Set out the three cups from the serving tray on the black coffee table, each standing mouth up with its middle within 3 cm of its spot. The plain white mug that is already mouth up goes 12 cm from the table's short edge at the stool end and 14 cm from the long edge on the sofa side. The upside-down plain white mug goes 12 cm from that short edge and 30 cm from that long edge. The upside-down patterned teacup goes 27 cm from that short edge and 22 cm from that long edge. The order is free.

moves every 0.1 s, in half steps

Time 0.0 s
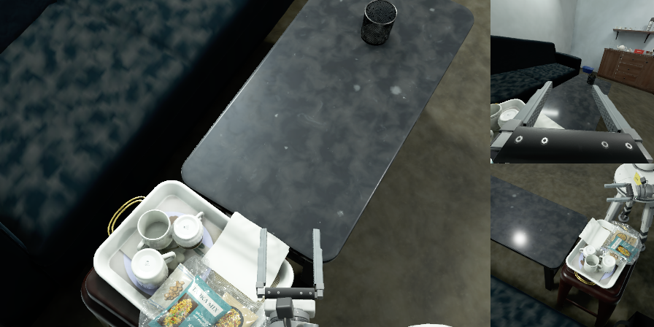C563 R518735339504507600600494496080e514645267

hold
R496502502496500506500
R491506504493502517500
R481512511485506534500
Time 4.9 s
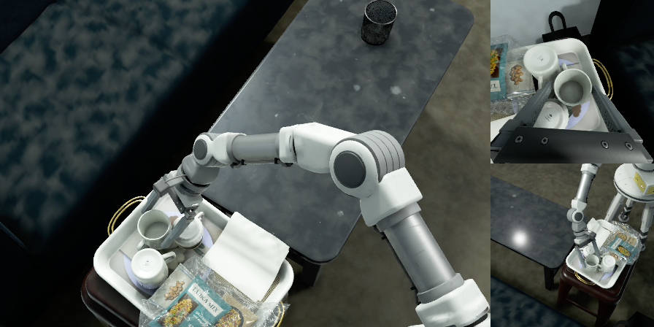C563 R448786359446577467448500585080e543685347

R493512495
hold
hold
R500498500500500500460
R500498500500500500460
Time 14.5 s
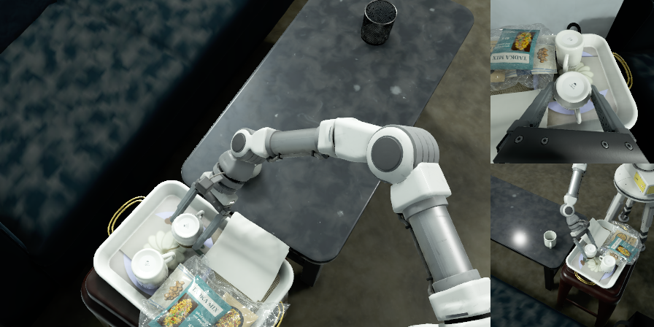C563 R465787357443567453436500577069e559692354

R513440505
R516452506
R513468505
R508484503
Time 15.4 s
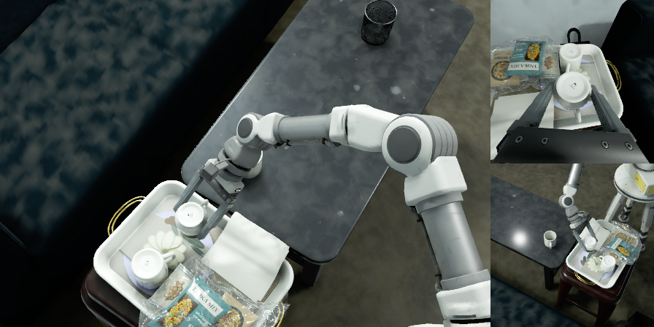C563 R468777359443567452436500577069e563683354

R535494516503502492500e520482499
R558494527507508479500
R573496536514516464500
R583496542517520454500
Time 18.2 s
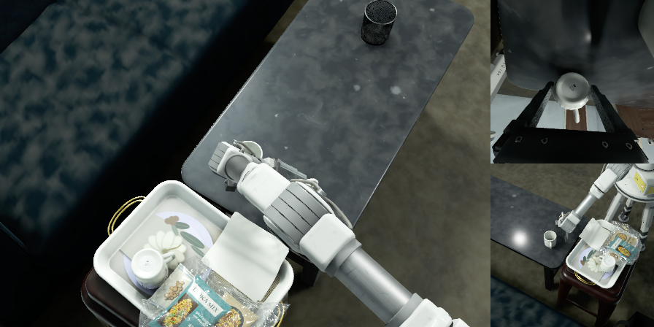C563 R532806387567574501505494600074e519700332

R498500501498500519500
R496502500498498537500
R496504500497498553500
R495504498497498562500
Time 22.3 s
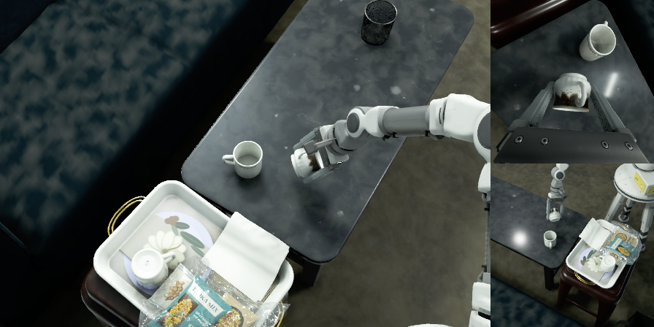C563 R530795403461591512470475592069e591672352

R511498555534468450500
R512496556534468450500
R512496556534470452500
R512500556536470451500
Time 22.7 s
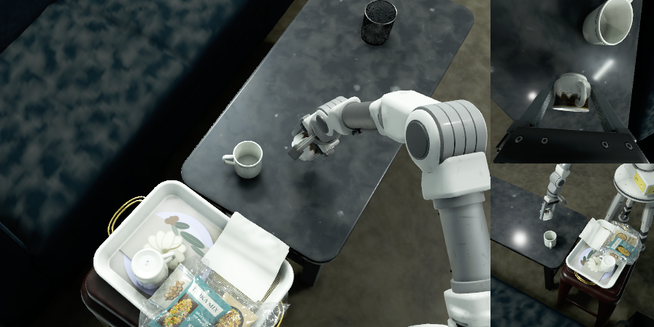C563 R533794415489595528440471575069e563667348

R510500557535468449500
R510504557534468450500
R507508556535468449500
R509518547536470451500
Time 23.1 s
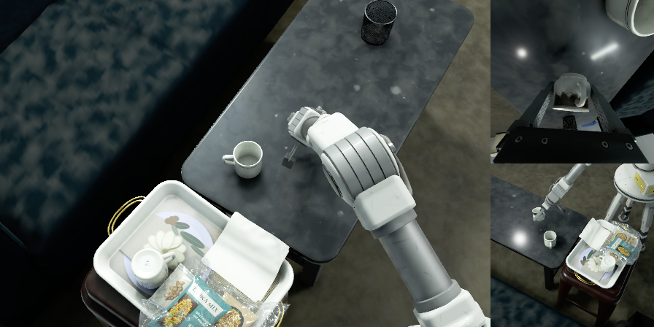C563 R535796426512585550417481552069e534676339

R505526538534470455500
R503536530528474462500
R502542521522482472500
R501542511512490483500
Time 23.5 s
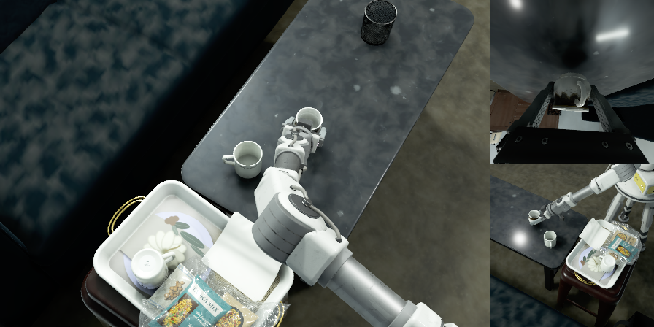C563 R536802433523569569406497534069e513702326

R502536504
R502524499
R502514499
hold
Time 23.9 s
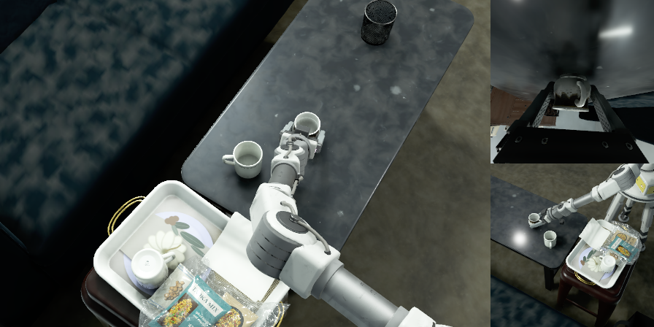C563 R536808433523567570405499532069e512709324

hold
hold
R500504500501500502511
hold
R502502499
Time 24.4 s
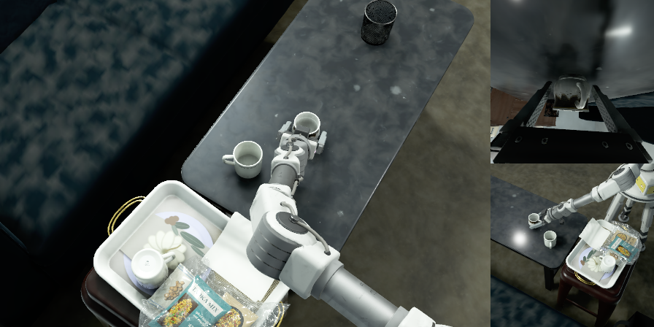C563 R536808433523567571405499532080e512710324

hold
R500488496
R496466487
R487442473
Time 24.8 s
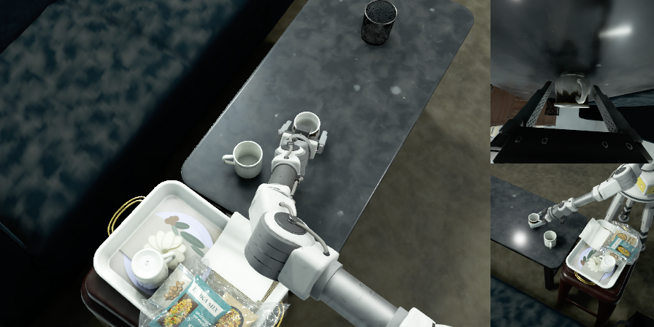C563 R536805432523567571405499532080e511707323

R477424458496502502500
R467426441487508511500
R450440424476514523500
R436456415467518532500e583340538
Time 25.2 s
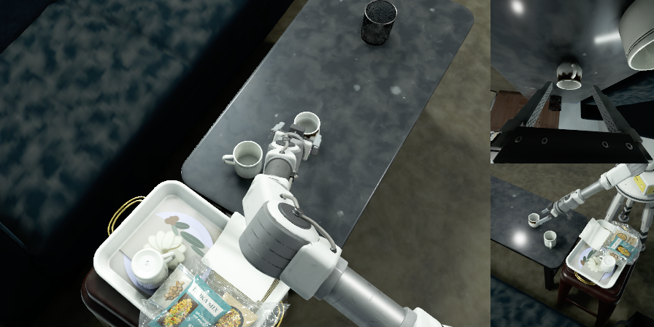C563 R528791420521574564407494537080e511683319

R428466411460520537500e607358550
R423470411459522540500e611392550
R422476409459522540500e604424545
R420476408459522540500
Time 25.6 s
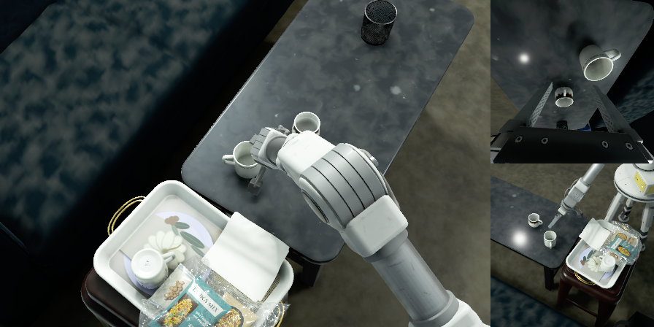C563 R513785401505592539418482554080e532659328

R420476410459522540500
R420476408458522541500
R418474409458522541500
R418474409458522541500
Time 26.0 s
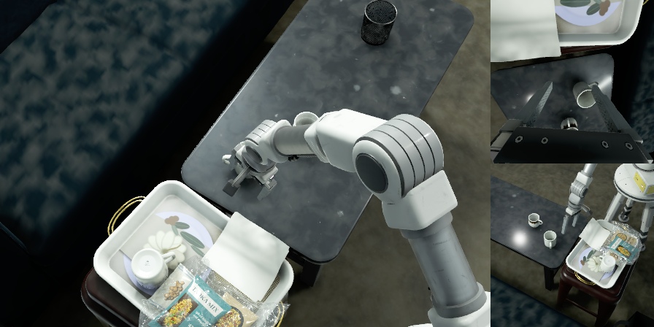C563 R496780382482598513433479572080e547654334

R418472409458522541500
R419470411459522540500
R417468411460522542500
R417470411458522543500
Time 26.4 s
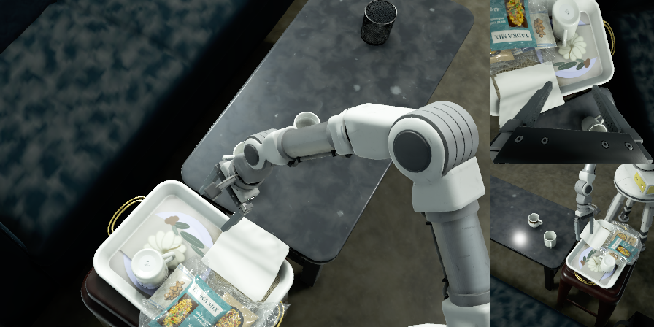C563 R479774363456589491451485586080e559656341

R418470413458522541500
R418478418462520536500
R418490424470516530500
R432506442479510521500
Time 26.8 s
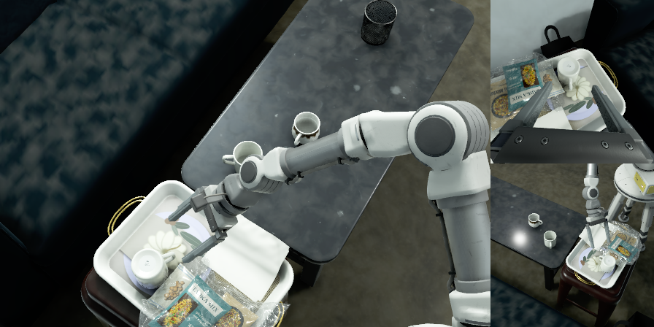C563 R462770346433571478466498594080e568668349

R453520467490506512500
R475520490
R489510496
hold
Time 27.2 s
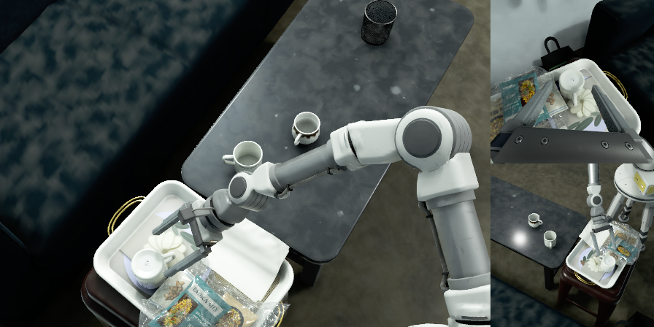C563 R455773341429567477469500595080e566676352

hold
hold
R495510498
R486522494
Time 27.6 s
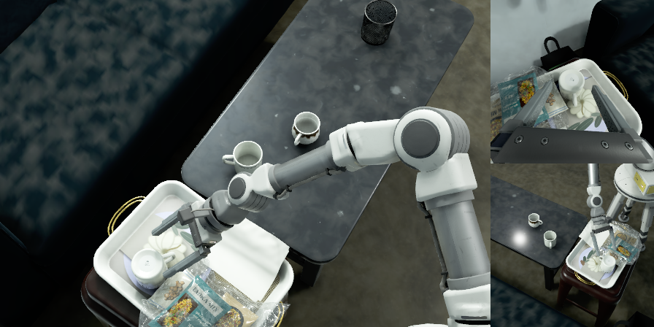C563 R454774341429567477469500595080e565676352

R475536490
R467544487
R468544489
R471538490
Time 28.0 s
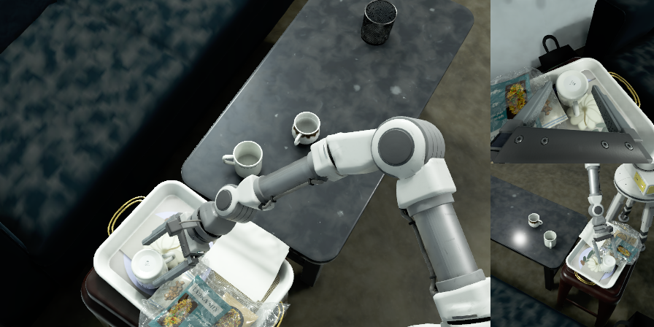C563 R448783339429567476469500595080e559684353

R479528493
R484520494
R491510495
hold
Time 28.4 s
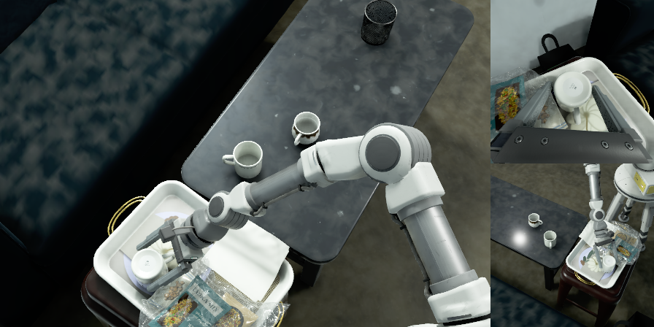C563 R445786338429567476469500595080e555688353

hold
R500500500500500500460
R500500500500500500460
R500500500500500500460
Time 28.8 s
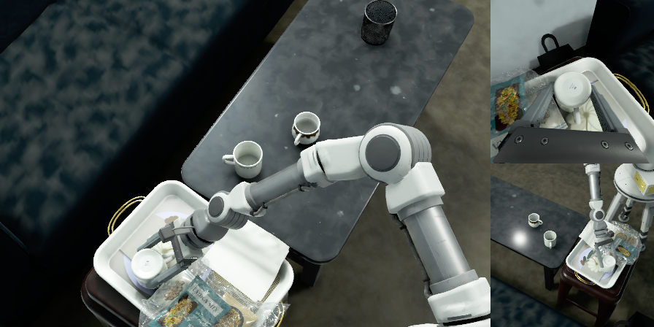C563 R445786338429567477469500595067e555688353

R500500500500500500490
R500498500500500500490
R500480500500500500490
R501460502
R507444505
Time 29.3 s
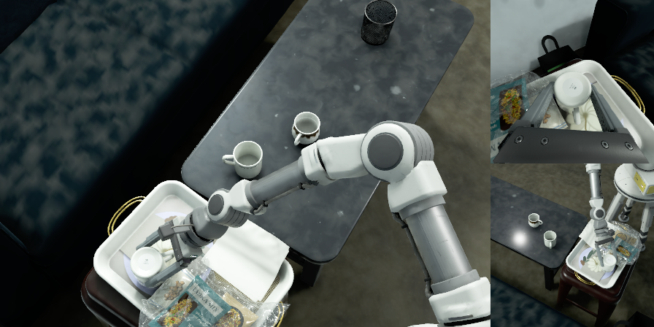C563 R445784338429567477469500595067e555685352

R513440505e522454494
R514450506e522464496
R514468506
R509484505
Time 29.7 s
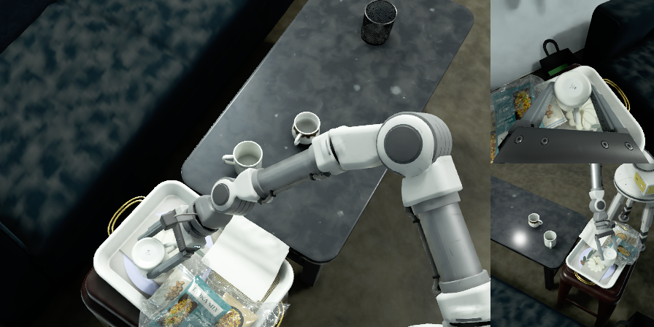C563 R448773339429567477469500595067e560677351

hold
hold
R512488505499500498500
R528474515499502494500
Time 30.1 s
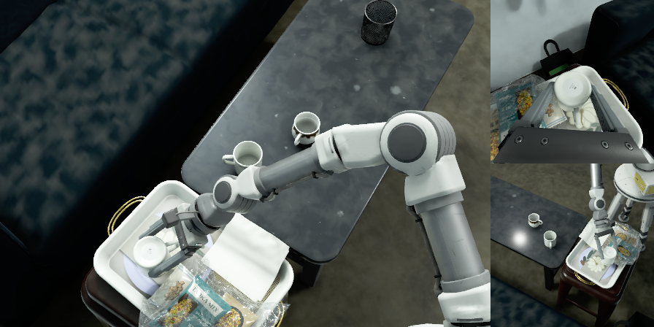C563 R449771340430567476469501595067e561675351

R557468530501506479500
R581470543502510463500
R598482550501514453500
R608498557502516445500
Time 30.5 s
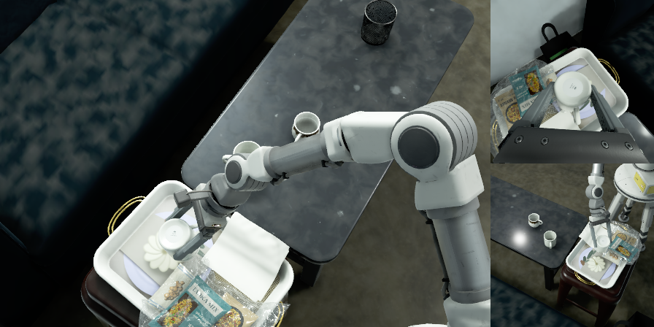C563 R465766347445581481476506597067e558655339

R610510557503516443500
R610514557502518441500
R612516557502518441500e444490458
R615516558502518441500e449506474
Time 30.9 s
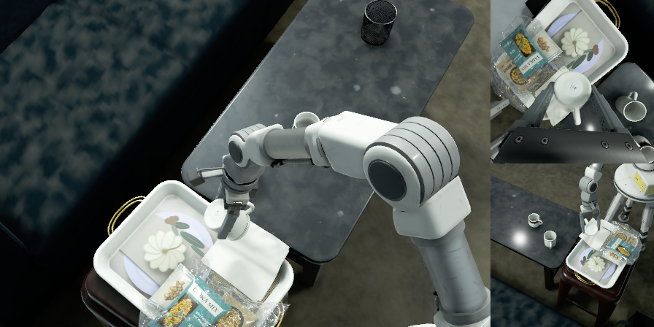C563 R488768359480597486492512599067e546647327

R614514556502516441500e450520484
R613516554504516440500e448532494
R608526552504516440500
R602540550503516443500
